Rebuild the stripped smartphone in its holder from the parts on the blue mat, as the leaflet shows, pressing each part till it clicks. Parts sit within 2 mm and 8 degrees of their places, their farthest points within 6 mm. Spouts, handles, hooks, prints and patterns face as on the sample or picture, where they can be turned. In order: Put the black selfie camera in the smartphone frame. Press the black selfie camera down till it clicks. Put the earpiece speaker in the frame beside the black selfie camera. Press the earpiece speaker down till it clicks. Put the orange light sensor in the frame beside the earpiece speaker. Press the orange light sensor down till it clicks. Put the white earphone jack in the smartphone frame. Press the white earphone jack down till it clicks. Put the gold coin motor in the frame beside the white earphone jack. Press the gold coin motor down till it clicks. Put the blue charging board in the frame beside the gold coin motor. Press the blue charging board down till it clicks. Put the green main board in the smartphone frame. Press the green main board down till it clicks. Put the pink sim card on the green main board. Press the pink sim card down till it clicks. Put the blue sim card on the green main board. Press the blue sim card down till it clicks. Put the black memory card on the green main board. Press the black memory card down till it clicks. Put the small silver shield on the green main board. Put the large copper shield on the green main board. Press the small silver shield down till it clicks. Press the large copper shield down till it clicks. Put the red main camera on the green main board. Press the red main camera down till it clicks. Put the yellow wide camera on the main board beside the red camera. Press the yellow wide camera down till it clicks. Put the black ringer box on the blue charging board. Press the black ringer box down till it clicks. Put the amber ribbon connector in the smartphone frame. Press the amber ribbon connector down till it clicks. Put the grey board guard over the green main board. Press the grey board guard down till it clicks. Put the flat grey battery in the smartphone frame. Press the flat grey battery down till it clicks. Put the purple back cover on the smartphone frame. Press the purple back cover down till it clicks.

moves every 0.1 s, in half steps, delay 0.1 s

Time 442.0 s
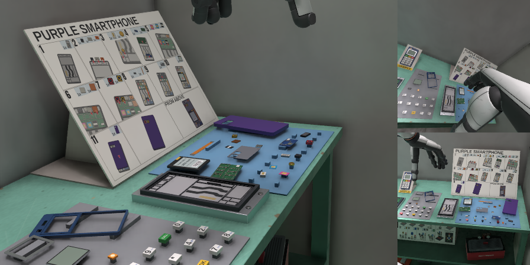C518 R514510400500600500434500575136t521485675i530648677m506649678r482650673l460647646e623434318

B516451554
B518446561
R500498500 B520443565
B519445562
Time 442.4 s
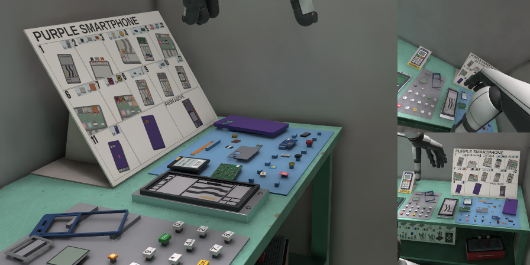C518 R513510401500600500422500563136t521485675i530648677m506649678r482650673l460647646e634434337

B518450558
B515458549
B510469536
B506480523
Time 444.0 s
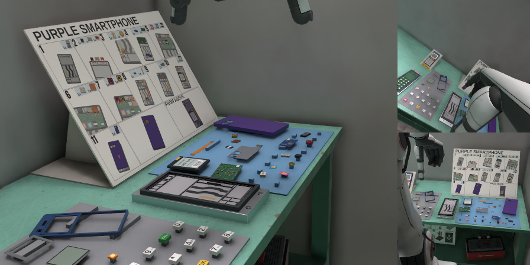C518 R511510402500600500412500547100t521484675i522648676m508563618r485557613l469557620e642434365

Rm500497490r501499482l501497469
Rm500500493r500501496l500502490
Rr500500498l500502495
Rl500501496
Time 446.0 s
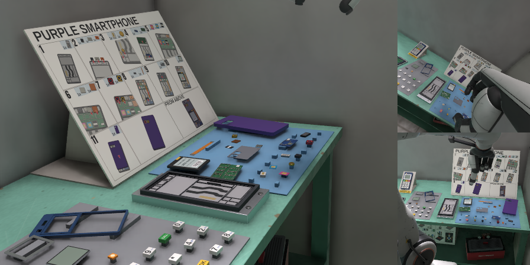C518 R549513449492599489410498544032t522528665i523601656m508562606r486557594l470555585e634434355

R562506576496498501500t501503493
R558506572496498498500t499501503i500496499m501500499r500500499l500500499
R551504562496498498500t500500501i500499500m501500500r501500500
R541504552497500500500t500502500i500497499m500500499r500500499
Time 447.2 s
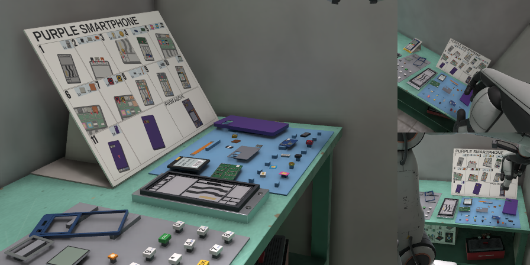C518 R569515474490598484409498542027t523533655i524600657m509562606r486557594l470555584e625432375

R501498499
hold
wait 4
R500498497
hold
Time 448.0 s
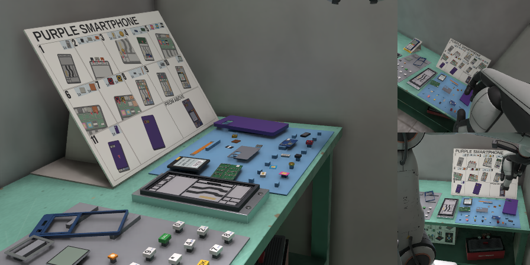C518 R569514473490598484409498542027t523533655i524600657m509562606r486557594l470555584e625432375

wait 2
R500502500
R500510500e500510500
R500520497e501522499
R500532497e500534497
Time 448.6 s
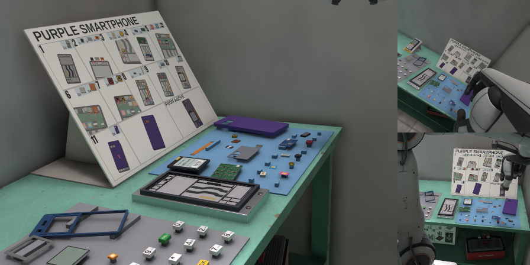C518 R569516473490598484409498542027t523533655i524600657m509562606r486557594l470555584e625435375

R500540500e500540500
R500552500e500542503
R500548500e499540501
R501542499e500540500
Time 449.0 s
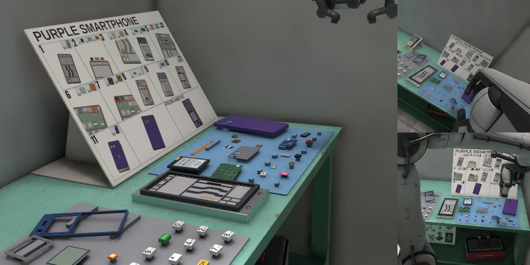C518 R569526473490598484409498542027t523533655i524600657m509562606r486557594l470555584e625444375

R501536499e500540497
R501540499e500542497
R499540499e500542500
R499540499e500540500
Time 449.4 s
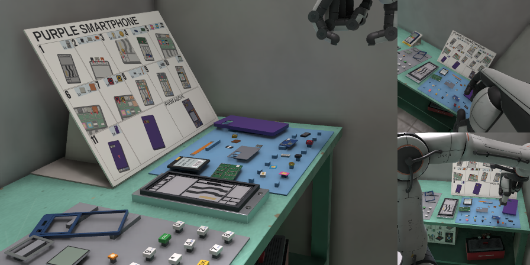C518 R569535473490598484409498542027t523533655i524600657m509562606r486557594l470555584e625453375

R500538500e500540500
R501538499e500540500
R501538499e501540499
R500538500e500540500
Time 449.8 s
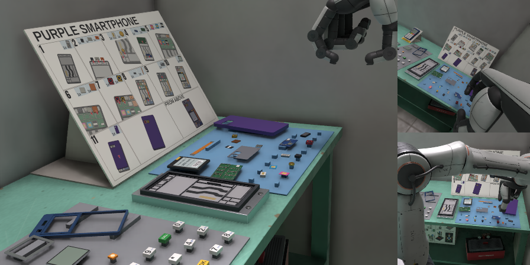C518 R569544473490598484409498542027t523533655i524600657m509562606r486557594l470555584e625461375

R500538500e500540500
R500540500e500540500
R500538497e501540499
R500536497e500542497
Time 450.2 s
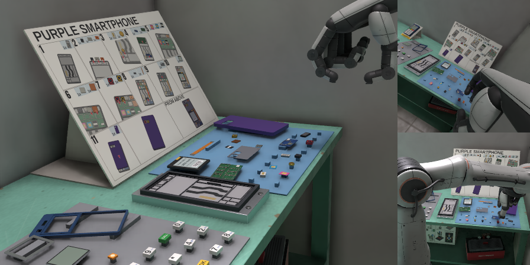C518 R569553473490598484409498542027t523533655i524600657m509562606r486557594l470555584e625470375

R500530500e500542497
R500520500e500534497
R500510500
hold
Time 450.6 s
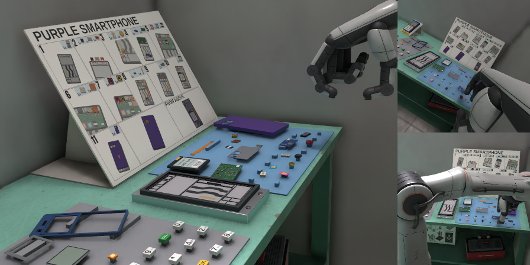C518 R569559473490598484409498542027t523533655i524600657m509562606r486557594l470555584e625477375

hold
hold
hold
R489500500500502500500t501504500i500498500
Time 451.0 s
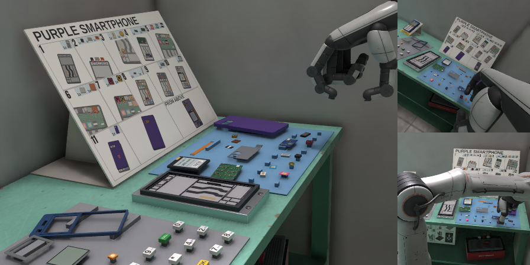C518 R569559473490598484409498542027t523533655i524600657m509562606r486557594l470555584e625477375

R473500504t501509500i500493500
R452500507500506500500t501513500i501488500
R438500510500510500500i501488500
R430500511503512500500t500507500i501495500
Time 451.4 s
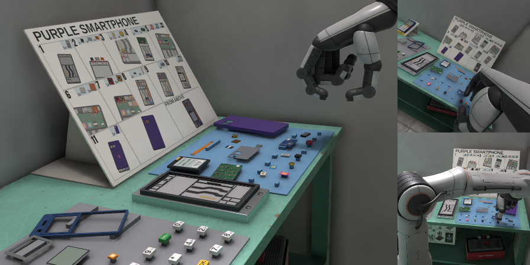C518 R559559475490598484411499546010t524544655i525590657m509562606r486557594l470555584e624477377

R430500511501514501500t500504500i501495500
R429506510501514501500t500494499i501497499m500500499r500500499
R433516508501514501500t501501497i502489496m500500496r500501497l500501498
R443532507503514503500t500501500i500498500m499500500r499500500l500500501
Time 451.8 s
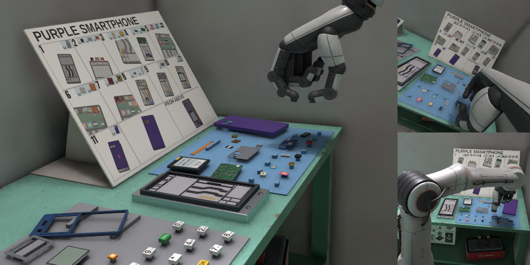C518 R544561477489598484416499554007t524544654i526584656m509562604r486557593l470556584e621478381

R449546507503514503500t500505499i500497499m499500500r499500500l501500500
R463558505501514501500t501512497i501492497m500500498r500500497l500500498
R476566501501514501500t500500501i500501500m500500501r501500500l501500500
R487562501503512503500t500499502i499504502l500500501
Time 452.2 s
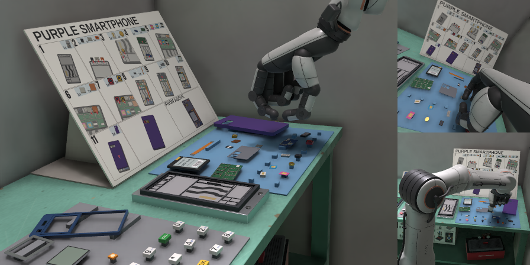C518 R536571479488598486421499562000t525553652i527578654m509562603r486557591l470556583e619478384

R494554500503510500500r500500503
R499538499503506500500
R500522497
R501510499
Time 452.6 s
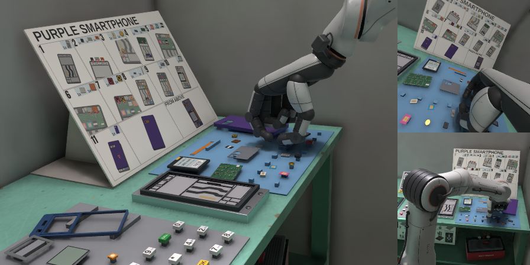C518 R534582479487598487425498566002t525549655i526584656m509562606r486557594l470556585e617479386

hold
hold
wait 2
R504512502
R506524503
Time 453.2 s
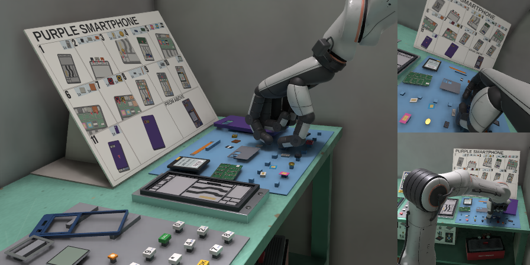C518 R534583479487598488425498566002t525549655i526584656m509562606r486557594l470556585e616479387

R504526502
R503518500
R501518499t499499501
R501518499500500500500i500501501
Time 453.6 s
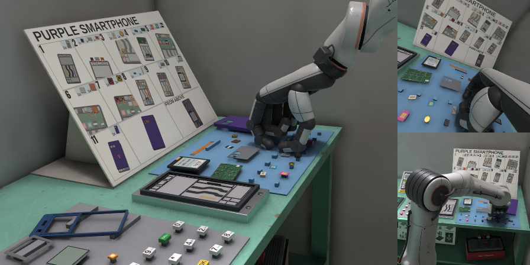C518 R535586480486598488425498566001t526550653i526584656m509562606r486557594l470556585e616479388

Rt498498502
hold
R503516497t497498503i499502502
R503512497
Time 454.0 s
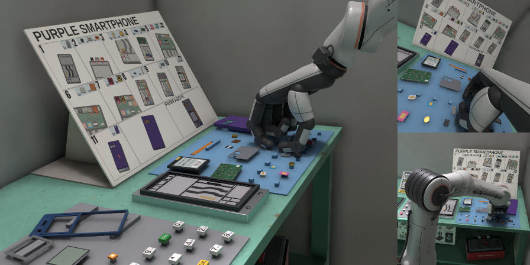C518 R535586480487598488425498566001t526550653i526583656m509562606r486557594l470556585e616479388

R503508497t497497503
R501506499t496496503i499502502
R501504499
Ri499503501
Rm499500500
Rt498495502
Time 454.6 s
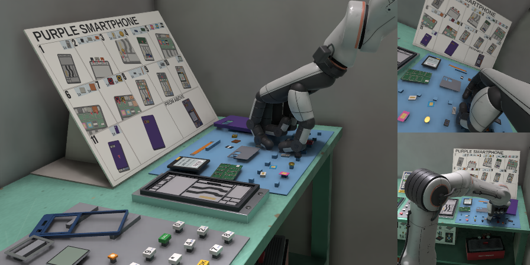C518 R535585480486598488425498566002t524550655i525585657m508562606r486557594l470556585e616479387

hold
Ri500501500
hold
R503502497i501500500m499500500
Rt498495502
Rt498495502i501499500m499500500
Ri501499500m499500500
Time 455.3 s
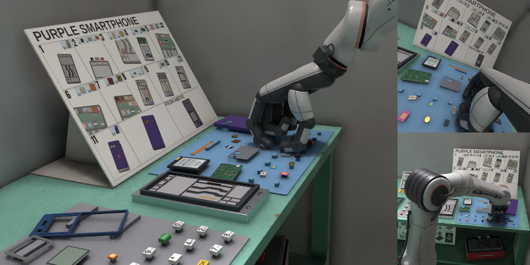C518 R535585480486598488425498566004t523548655i527585657m507562606r486557594l470556585e616479387

Rt499496502m499500500
Ri501499500
R504494496
R506486494
R504484493t500499501
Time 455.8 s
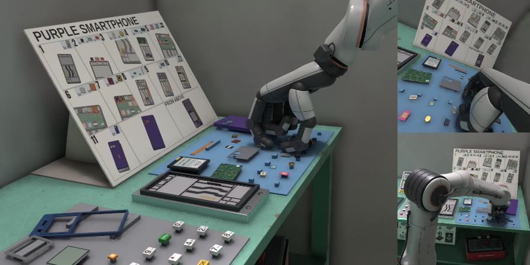C518 R535584479486598488425498566006t523545656i528584657m506562606r486557594l470556585e617479386

R503484494t502503499
Rt502504498
Ri499500500m501500500
hold
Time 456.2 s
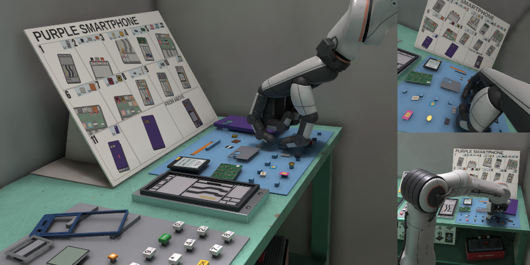C518 R536582478486598488425498566003t524549655i527584657m507562606r486557594l470556585e617479385

hold
R500504497
R500508497
R501514499i499500500m501500500
R500514500
